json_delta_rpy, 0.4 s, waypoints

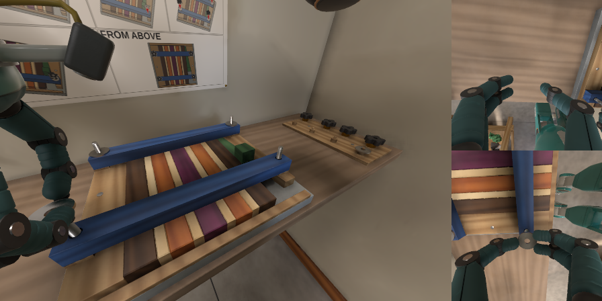R 319 73 94, 0 1 -100, -99 -11 0, 20, tips 0 -20 130, 12 16 131, -12 17 130. L 362 276 131, 1 -1 -100, 10 -99 1, 44, tips 0 31 145, 12 -30 147, -12 -30 146. Base. Head -22 33. Camera 191 -33 211, 78 -31 -55, -37 -93 0

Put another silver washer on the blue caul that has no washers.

{"right": {"position": {"x": 1.7, "y": -0.7, "z": -25.0}, "grip": 0.04, "thumb": {"thumb_x": 0.0, "thumb_y": 4.0, "thumb_z": -2.9}, "index": {"index_x": 0.0, "index_y": -3.0, "index_z": -1.0}, "middle": {"middle_x": 0.0, "middle_y": -2.3, "middle_z": -0.8}}, "left": {"position": {"x": 0.0, "y": 0.0, "z": -0.2}, "thumb": {"thumb_x": 0.0, "thumb_y": 0.1, "thumb_z": 0.0}, "index": {"index_x": 0.0, "index_y": 0.4, "index_z": -0.1}, "middle": {"middle_x": 0.0, "middle_y": 0.4, "middle_z": -0.1}}, "base": {"forward": 0.0, "left": 0.1, "turn_left": 0.0}}
